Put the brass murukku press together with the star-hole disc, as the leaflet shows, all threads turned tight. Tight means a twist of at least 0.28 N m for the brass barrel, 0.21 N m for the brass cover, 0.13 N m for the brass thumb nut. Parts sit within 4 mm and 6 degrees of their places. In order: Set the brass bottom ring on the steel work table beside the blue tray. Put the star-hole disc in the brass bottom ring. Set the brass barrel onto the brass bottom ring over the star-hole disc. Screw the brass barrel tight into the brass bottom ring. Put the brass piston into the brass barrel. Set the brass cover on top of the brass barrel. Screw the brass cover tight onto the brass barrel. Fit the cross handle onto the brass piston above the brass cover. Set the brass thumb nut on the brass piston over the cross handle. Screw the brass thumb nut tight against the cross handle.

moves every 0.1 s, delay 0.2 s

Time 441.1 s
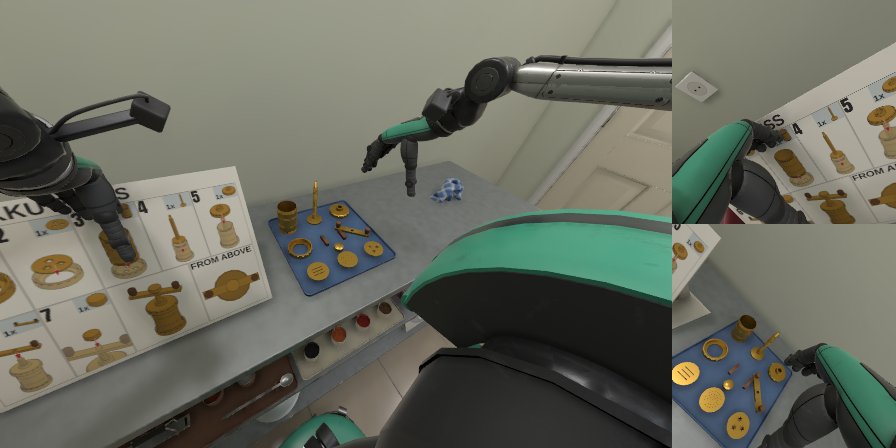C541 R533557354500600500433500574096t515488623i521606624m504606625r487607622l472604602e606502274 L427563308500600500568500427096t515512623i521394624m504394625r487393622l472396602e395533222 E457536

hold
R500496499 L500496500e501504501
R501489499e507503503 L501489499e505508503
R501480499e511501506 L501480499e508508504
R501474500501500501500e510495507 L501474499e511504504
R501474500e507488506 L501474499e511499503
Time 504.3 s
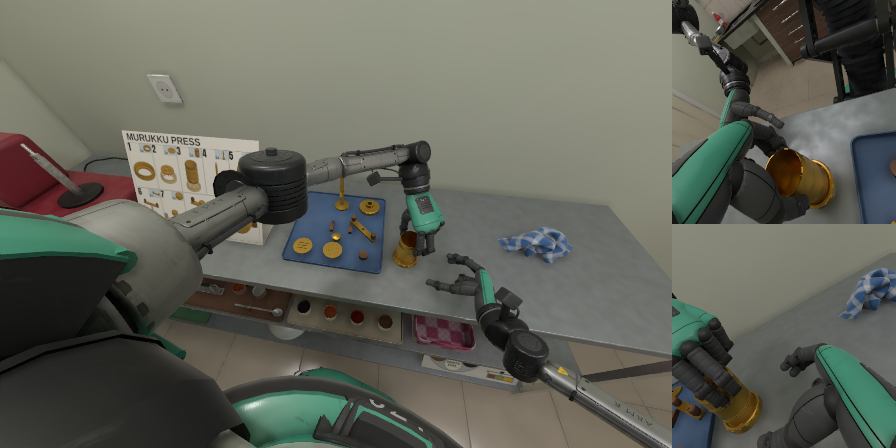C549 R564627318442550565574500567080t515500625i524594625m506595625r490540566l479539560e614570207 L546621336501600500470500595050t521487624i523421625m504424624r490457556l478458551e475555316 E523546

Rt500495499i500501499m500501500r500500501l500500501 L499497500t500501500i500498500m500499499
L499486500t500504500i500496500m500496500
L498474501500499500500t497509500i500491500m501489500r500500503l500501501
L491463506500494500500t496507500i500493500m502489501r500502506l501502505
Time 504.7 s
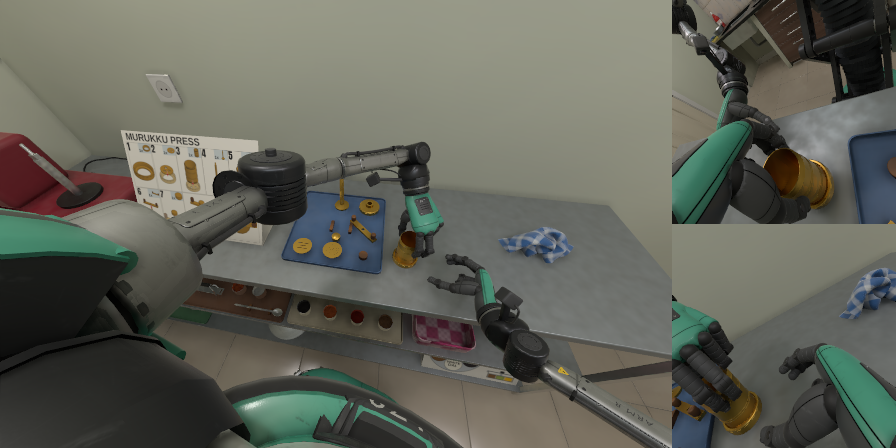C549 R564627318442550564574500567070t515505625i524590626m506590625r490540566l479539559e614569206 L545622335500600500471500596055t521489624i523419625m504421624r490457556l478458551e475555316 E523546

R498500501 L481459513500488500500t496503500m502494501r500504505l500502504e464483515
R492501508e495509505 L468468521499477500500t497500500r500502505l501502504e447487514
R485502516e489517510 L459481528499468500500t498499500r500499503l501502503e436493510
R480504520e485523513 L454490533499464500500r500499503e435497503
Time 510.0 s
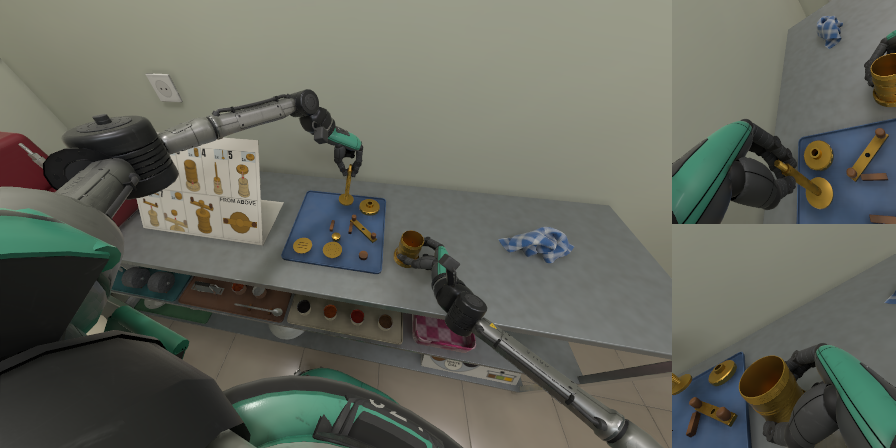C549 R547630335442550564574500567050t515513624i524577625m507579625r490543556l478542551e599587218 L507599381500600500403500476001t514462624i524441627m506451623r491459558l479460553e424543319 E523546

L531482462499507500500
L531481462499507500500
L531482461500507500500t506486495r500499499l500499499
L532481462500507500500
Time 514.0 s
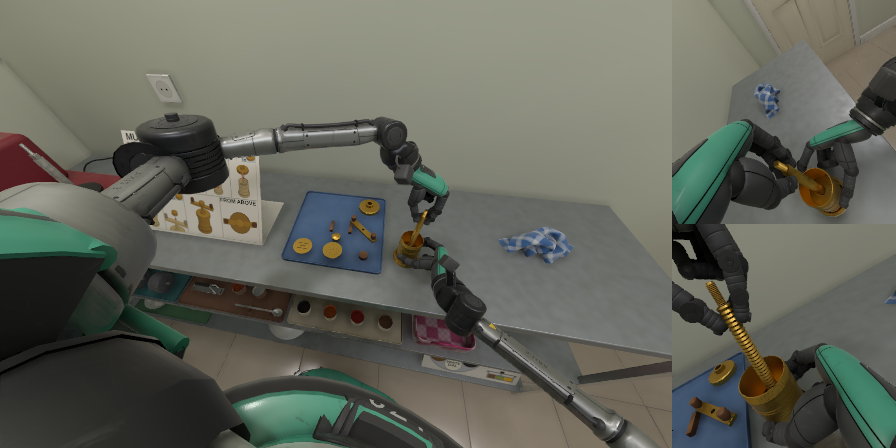C549 R547631336442550564574500567050t516513624i524577625m506578625r490543556l478542551e599587218 L547602337500600493400500505001t516463624i523441627m506452622r490457556l478458551e443545323 E523546

L500513498
Rt503537491i499480496 L500509499
L500505500
L500502500
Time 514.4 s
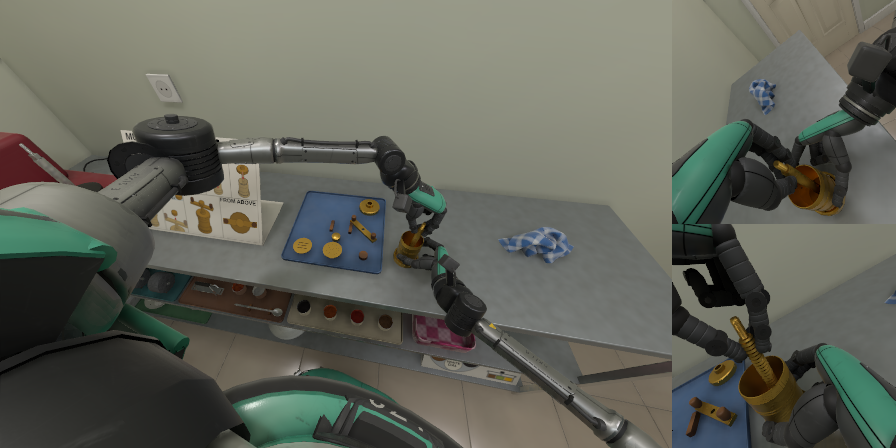C549 R547630336442550564574500567050t516513624i524577625m506578625r490543556l478542551e599587218 L547608334500600500400500505001t515463624i523441627m506452622r490457556l478458551e441545323 E523546

Lt503486496m500499501
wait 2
Lt502493497i499508497
Lt500500499i500499500m500500499
L499501499t500501500m500499500
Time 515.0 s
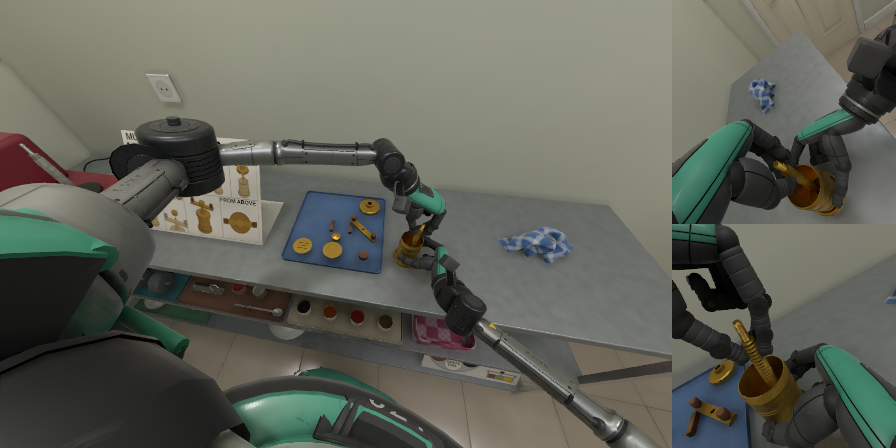C549 R547631336442550564574500567050t515513624i525576625m506578625r490543556l478542551e599587218 L547609335500600500400500505001t515463624i523442627m506452622r490457556l478458551e442546323 E523546

L499498499t500501500i499498500m500498500
L499488500t500502500i499498500m500496501
L499479503500499500500t500502500i500497500m500496501
L494480514500490500500t501509500i500493499m501488502r500502503l500501503
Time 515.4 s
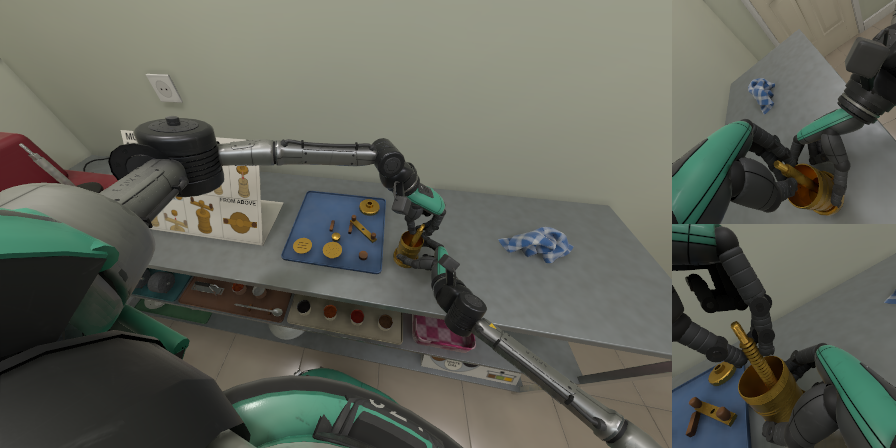C549 R547631336442550564574500567050t515513624i525576625m506578625r490543556l478542551e599587218 L547608334500600500400500505005t514465624i523439627m506451621r490457556l478458551e441546323 E523546

L487489528500480500500t501514500i500489499m501482502r500503504
L482502538500473500500t500517500i500486499m500478502r500500505l501502506e487492499
L480515542500470500500t500517500i501484500m500479502r500501503l500501503
L480520543500469500500t500517500i501484500m500480501l500500503
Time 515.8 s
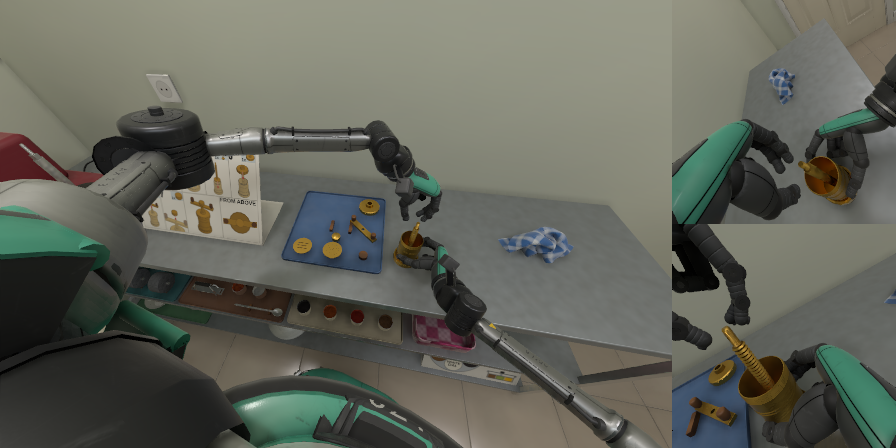C549 R547631336442550564574500567050t515513624i525576625m506578625r490543556l478542551e599587219 L543602343500600500401500486028t515476624i523430626m507436624r490459559l478459554e438542323 E523546

L480522543500469500500t500518500i500483500m500481501r500500502l500500502
L480521543500469500500t500512500m500487500r500500502
L480522543500469500500t500506500r500500502
L480521543501469500500r500500502l501500501
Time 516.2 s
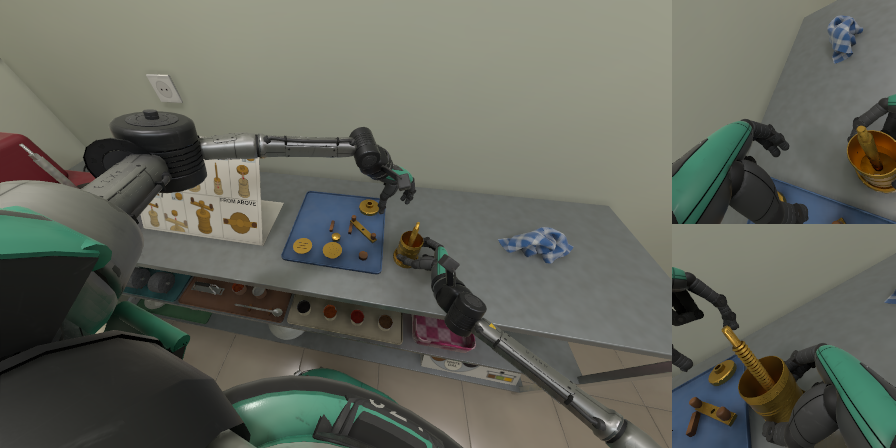C549 R547631336442550564574500567050t515513624i525576625m506578625r490543556l478542551e599587218 L535611361500600499417500445073t515498625i524409626m507410626r490459562l478460558e436543322 E523546

L481521541501470501500r500500502
L484517536500474501500r500500502e515507500
L488514527500480500500l500501501e515505501
L493507515501488500500
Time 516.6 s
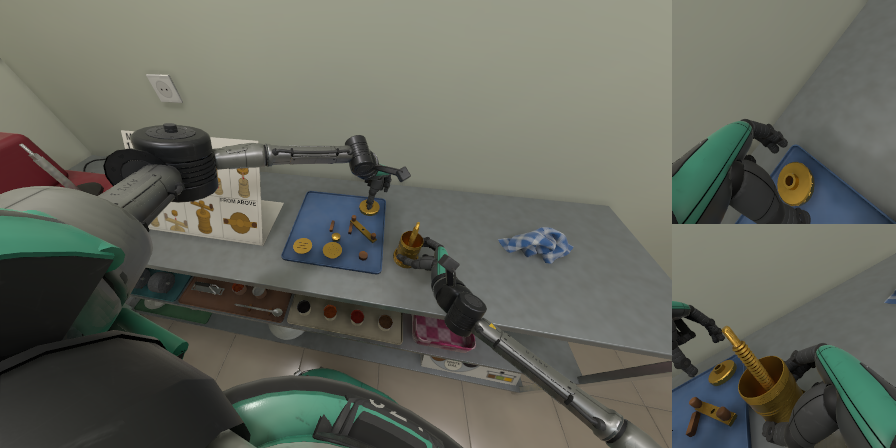C549 R547631336442550564574500567050t515513624i525576625m506578625r490543556l478542551e599587218 L527619378500600499448500415080t515501625i523406626m507406625r490459565l479460559e439548322 E523546

Rt504538490i497481495 L497503505
hold
hold
hold
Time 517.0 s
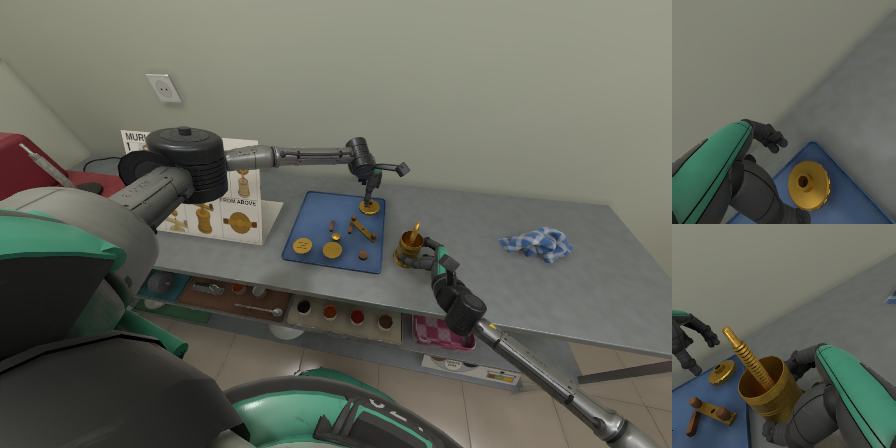C549 R547631336442550564574500567050t515513624i524576625m506578625r490543556l478542551e599587218 L525622384500600500461500408080t515501625i523406626m507406625r490460566l479461560e443549322 E523546

hold
hold
L500499498
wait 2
L500500500
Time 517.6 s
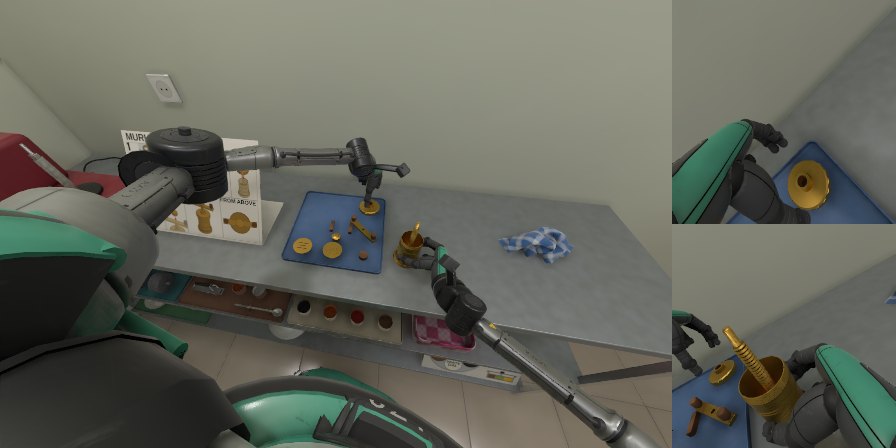C549 R547631336442550564574500567050t515513624i524576625m506578625r490543556l478542551e599587218 L525622384500600500461500408080t515501625i523406626m507406625r490460566l479461560e443549322 E523546

hold
L500506500
L498516501
L498524501
L498526501
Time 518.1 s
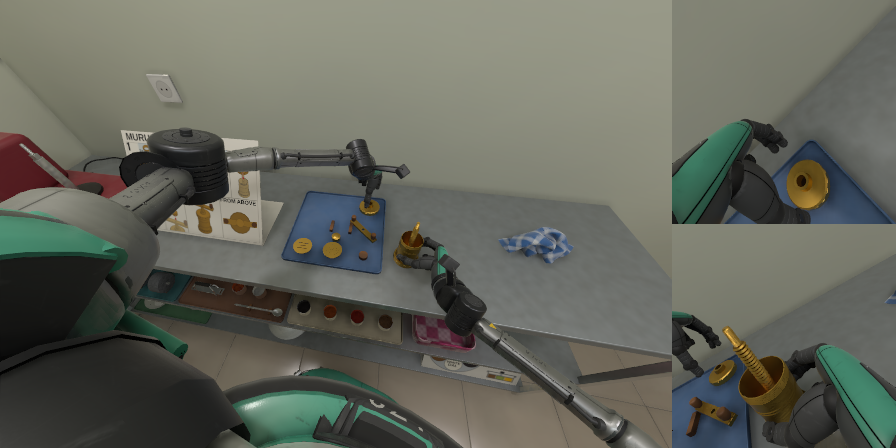C549 R547631336442550564574500567050t515513624i524576625m506578625r490543556l478542551e599587218 L525624384500600500461500408080t515501625i523406626m507406625r490460566l479461560e443549322 E523546

L499523500
L500516500
L500509500
hold
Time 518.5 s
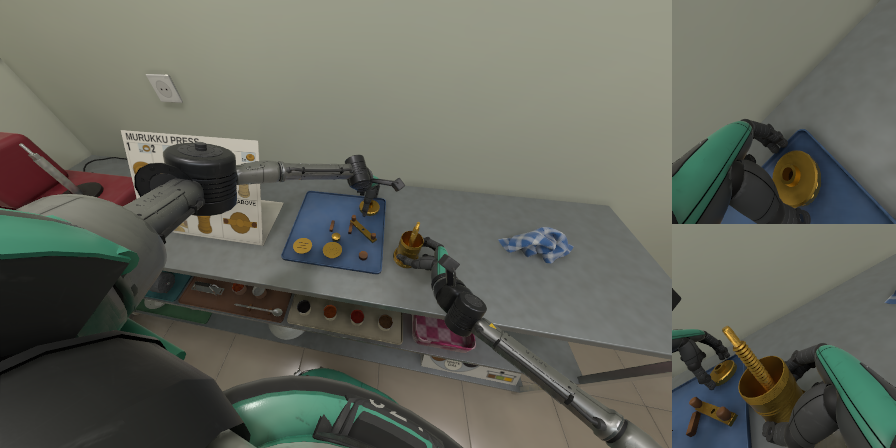C549 R547631336442550564574500567050t515513624i524576625m506578625r490543556l478542551e599587218 L524634384500600500461500408080t515501625i523406626m507406625r490460566l479461560e445554321 E523546

Lm500498500
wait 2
Lt500495500i500504500m500506501
Lt500489500i500510500m500511501
Lt500489500i500510500m500512500
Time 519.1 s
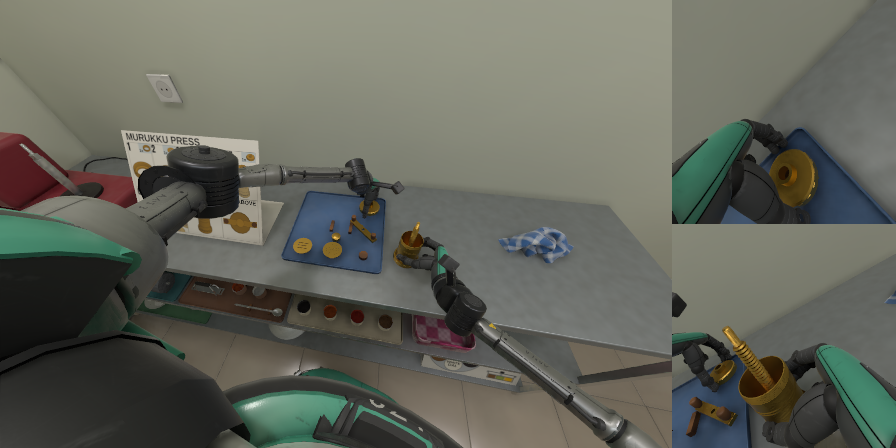C549 R547631336442550564574500567050t515513624i524577625m506578625r490543556l478542551e599587219 L524635384500600501461501408079t515501625i523406626m507407625r490460566l479461560e446556321 E523546

Lt500489500i500510500m500512500
Lt500501500i500499500m500501500
Lt500495500i500500499m500502499r500500499l500500499
Lt501488500i500502500m500504499r500500497l501500497
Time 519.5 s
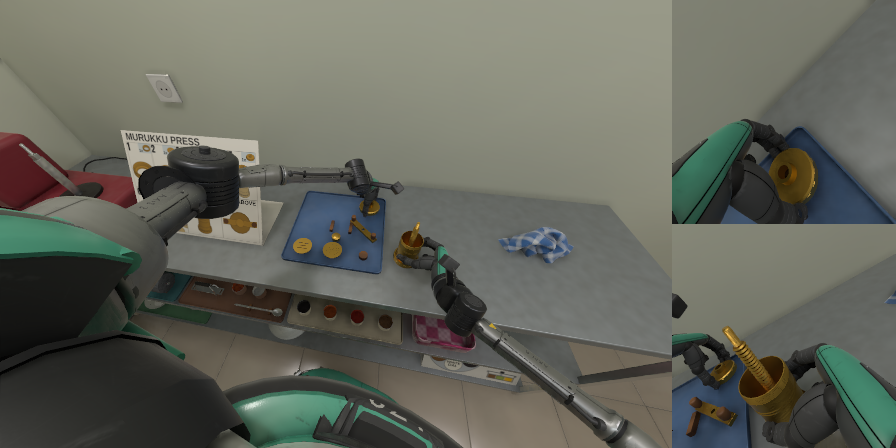C549 R547631336442550564574500567050t515513624i524576625m506578625r490543556l478542551e599587218 L524636384500600500461500408063t515493625i523415626m507417626r490460566l479461560e446556320 E523546

Lt501484499i500506500m500507498
L500493500r500500497l501499497
L500482500t500485499i500508500m500509498r500500497l501500497
L500468499t500486499l500500498e491483504
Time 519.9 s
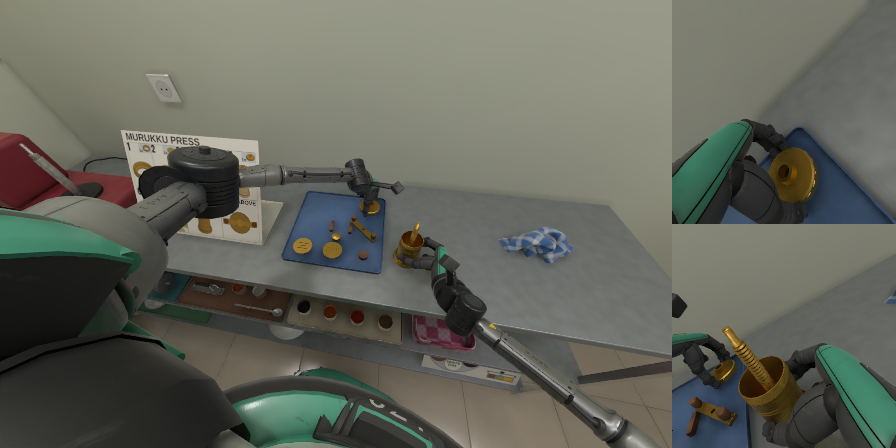C549 R547631336442550564574500567050t515513624i524576625m506578625r490543556l478542551e599587218 L524635384500600500461500408062t515492625i524415626m507416626r490460563l479461557e446556320 E523546

L500457498r500500497l500500498e489478505
L502451494l500500498e488477505
L505451488t501485499i499507500r500499497l500499498e489479504
L509455480499494500500
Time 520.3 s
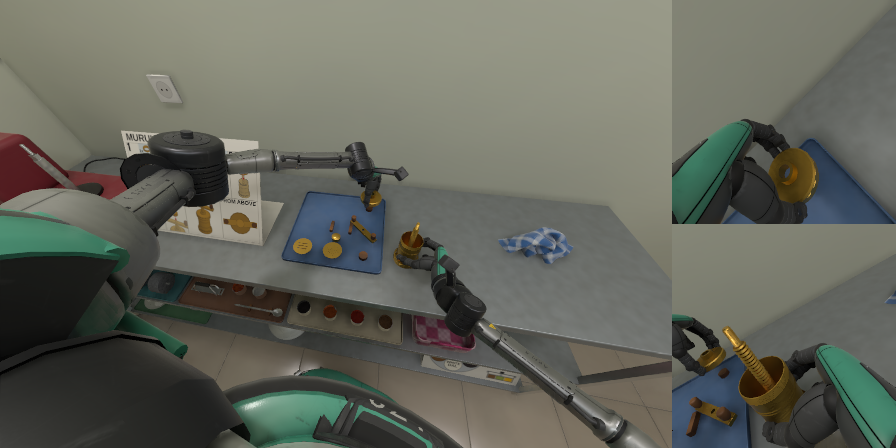C549 R547631336442550564574500567050t515513624i524576625m506578625r490543556l478542551e599587218 L524622384500600500461500408061t515492624i524415626m507417625r491460560l479461554e443550322 E523546

L513459472499484500500
L516466464499476500500r499499498l500499499
L518474458500473501500
L520481456500473501500
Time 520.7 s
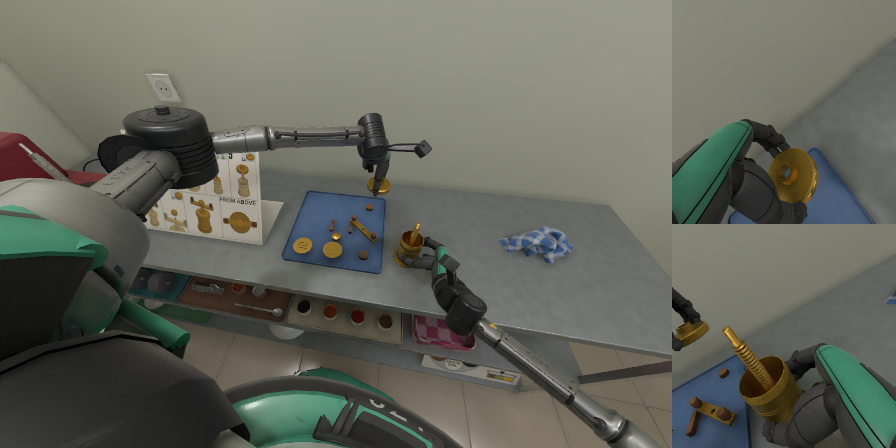C549 R547630335442550564574500567050t515513624i524576625m506578625r490543556l478542551e599587218 L528603375501600500475500403061t515492624i524415626m507417625r491459558l479460552e440542323 E523546

L521485454499473501500e538494500
L521486453499474501500r500498499l500499499
L521486453499474501500
L520489453499474500500e544497492
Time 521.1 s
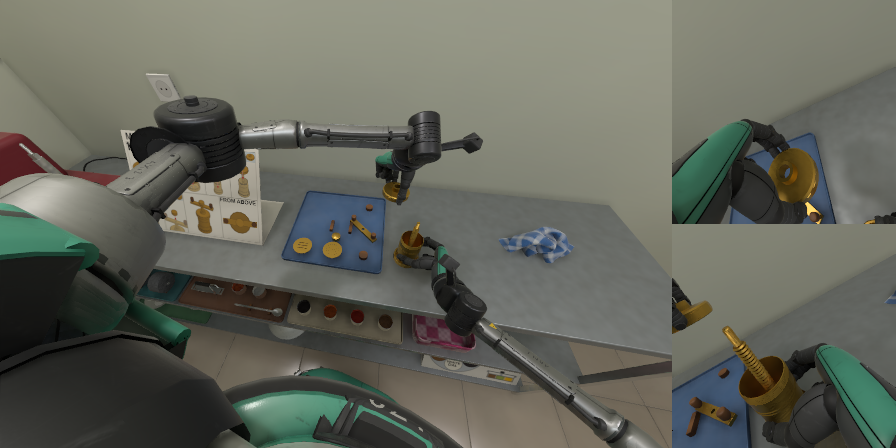C549 R547630336442550564574500567050t515513624i524576625m506578625r490543556l478542551e599587218 L536596357500600500514500401061t515492624i524415626m507417625r490458556l478459551e452540324 E523546

L520492454499474500500e545488490
L516499464500479501500e537484490
L509511479500489501500e523490493
L503513492e511495496
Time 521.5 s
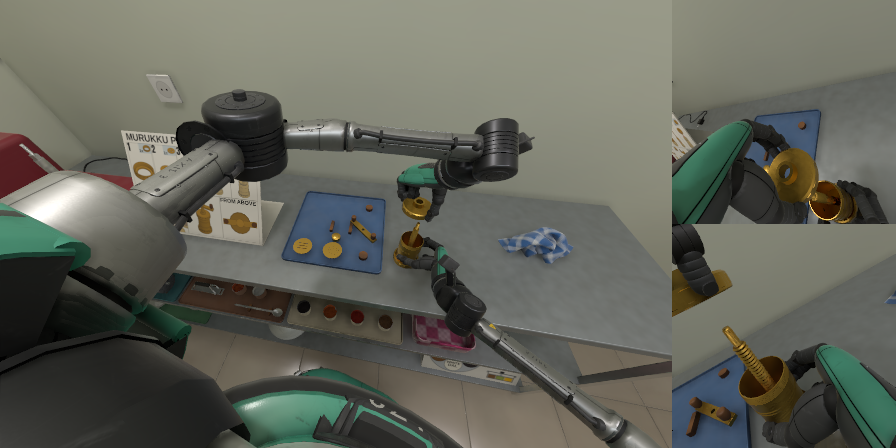C549 R547631336442550564574500567050t515513624i524576625m506578625r490543556l478542551e599587218 L544592338501600500548500412061t515492624i524415626m507417625r490457555l478458551e469537321 E523546

L500508498e503498499
hold
hold
hold
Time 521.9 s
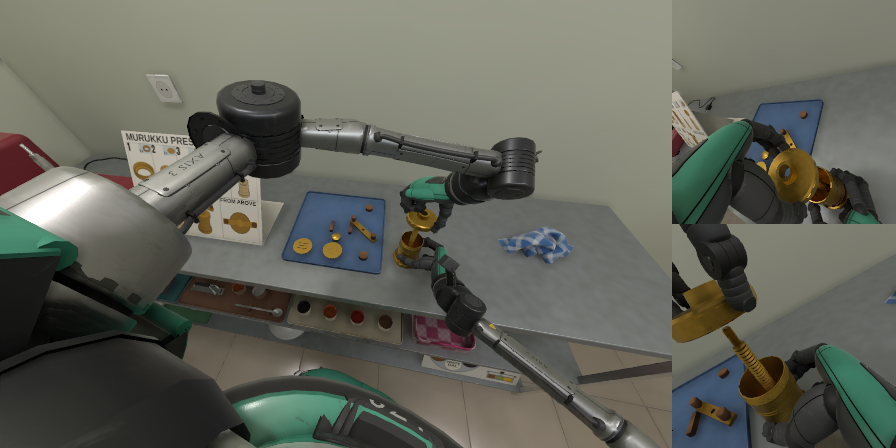C549 R547631336442550564574500567050t515513624i524576625m506578625r490543556l478542551e599586218 L545596335500600500553500415061t515492624i524415626m507417625r490457555l478458551e475534319 E523546

hold
L499504501t501486499i499506499m499508499
L498509502t501488499i499505499m499507499
L498512501t501489500i499504500
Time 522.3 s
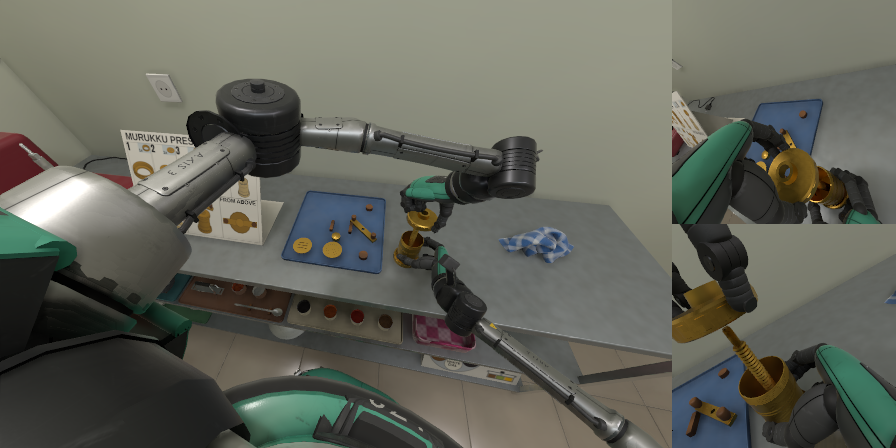C549 R547630336442550564574500567050t515513624i524576625m506578625r490543556l478542551e599587218 L545596335500600500553500415061t515492624i524415626m507417625r490457555l478458551e475534319 E523546

L499512501t501490500i500504500m500506500
L499514500t501491500m500505500
L499514500i500504500
L500513500t500492500
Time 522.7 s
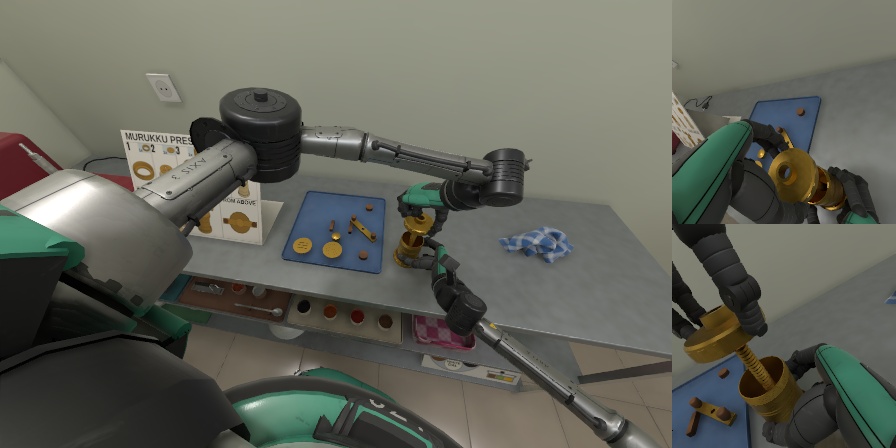C549 R547630336442550564574500567050t515513624i524576625m506578625r490543556l478542551e599587218 L545601336500600500553500415062t515493624i523415625m506417626r490457555l478458551e475537319 E523546

L500511500i500503500r500500501
L500514499l500500501
L500517500
L500517500r500501500l501501501e503506498
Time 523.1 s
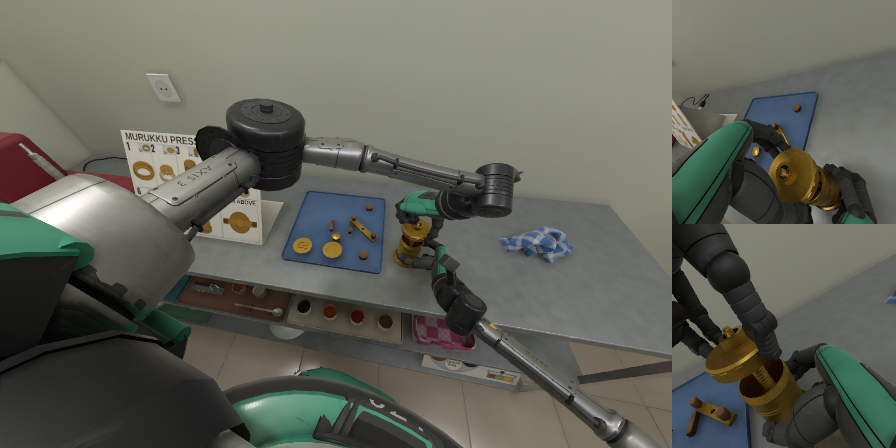C549 R547630336442550564574500567050t515513624i524576625m506578625r490543556l478542551e599587218 L545607336500600500553500415062t516493624i523415625m506417626r490457556l478458551e475540319 E523546

L500514500r500501500e502504498
L500511500t499492500e502504498
L499510499e501505499
L499506499
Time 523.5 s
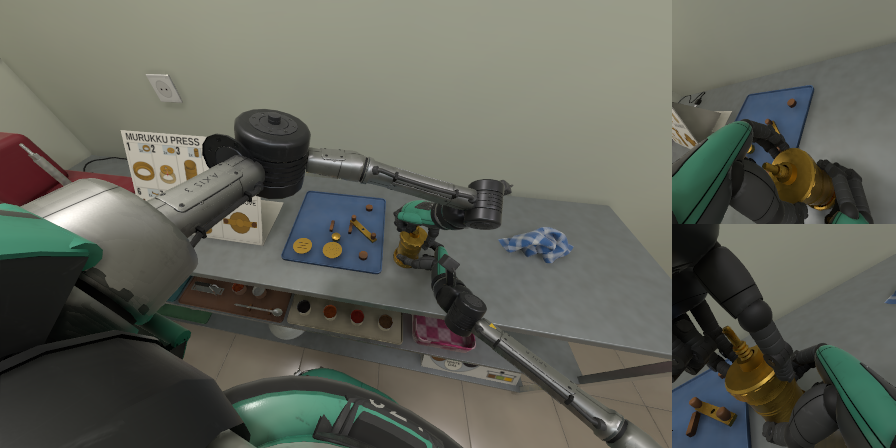C549 R547631336442550564574500567050t515513624i524576625m506578625r490543556l478542551e599587218 L545614336500600500553500415062t515493624i523415625m506417626r490458557l478459552e476543318 E523546

hold
hold
L500501500500513500500
L500501501500528500500
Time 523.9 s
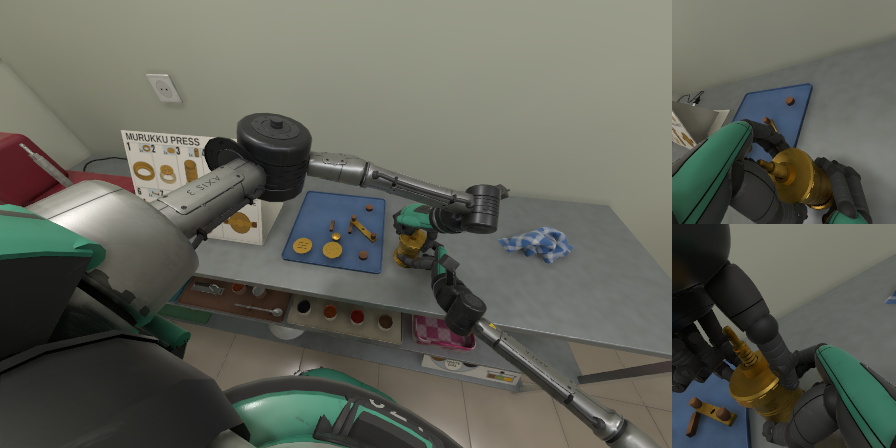C549 R547631336442550564574500567050t515513624i524577625m506578625r490543556l478542551e599587219 L545616335500600500553500415062t515493624i524415625m506417626r490458557l479459552e476544318 E523546

L499501501500542500500e469486512
L499501501501551500500
L499501501501555500500e457483511
L499501501500556500500
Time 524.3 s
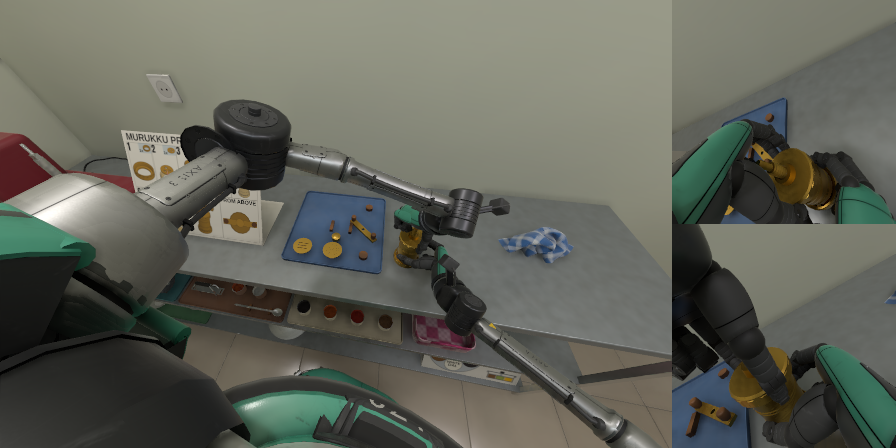C549 R547631336442550564574500567050t515513624i524577625m506578625r490543556l478542551e599587219 L545616336500600500511500401062t514494624i524415625m506417626r490458557l479459552e469541321 E523546

L499501500500557500500m501503499e459485505
L499500500500556499500
L499500500500548499500e478485500
L500500500500541499500e493480499
